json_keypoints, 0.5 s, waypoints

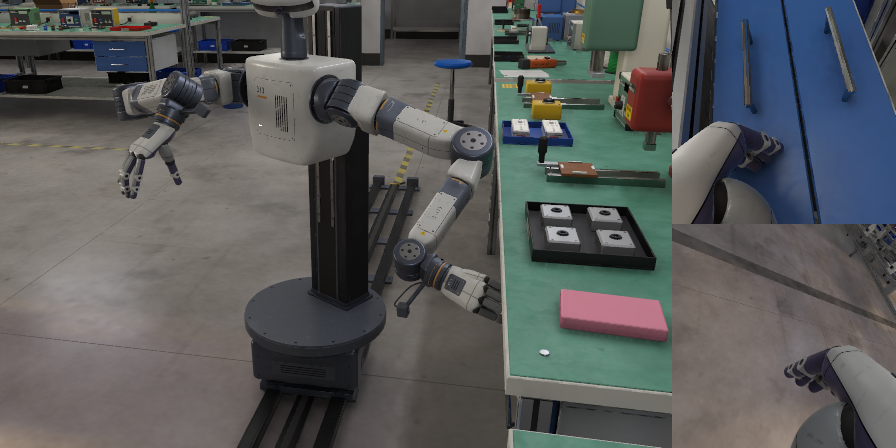R 563 87 221, 0 0 -100, 100 0 0, 96, tips 15 -12 123, 21 106 124, 4 106 125, -13 107 122, -28 104 102. L 214 780 15, -65 59 -47, -56 -80 -23, 96, tips 15 12 123, 21 -106 124, 4 -106 125, -12 -103 122, -28 -104 102. Base. Camera 1277 1346 682, -66 -65 -37, -69 72 -1
{"right": {"points": [563.2, 86.5, 341.2, 505.1, 86.8, 221.3, 621.1, 86.7, 221.2], "thumb": [14.9, -12.0, 123.1], "index": [21.1, 105.6, 124.2], "middle": [4.0, 106.3, 125.3], "ring": [-12.5, 106.7, 121.6], "little": [-28.1, 104.3, 102.2]}, "left": {"points": [292.1, 709.0, 71.4, 181.4, 733.9, 1.4, 246.3, 826.4, 27.9], "thumb": [15.0, 12.1, 123.0], "index": [21.1, -105.7, 124.2], "middle": [4.1, -106.2, 125.3], "ring": [-11.7, -102.7, 122.3], "little": [-28.2, -104.4, 102.2]}, "base": [0.0, 0.0, 0.000]}

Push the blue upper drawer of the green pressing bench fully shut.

{"right": {"points": [562.9, 87.8, 341.2, 504.9, 87.9, 221.2, 620.9, 87.8, 221.2]}, "left": {"points": [304.3, 681.3, 71.3, 194.4, 704.2, -0.7, 259.8, 797.1, 22.6], "thumb": [15.0, 12.0, 123.1], "middle": [3.9, -106.2, 125.3], "ring": [-13.6, -112.6, 120.2]}, "base": [0.1, 0.1, 0.001]}
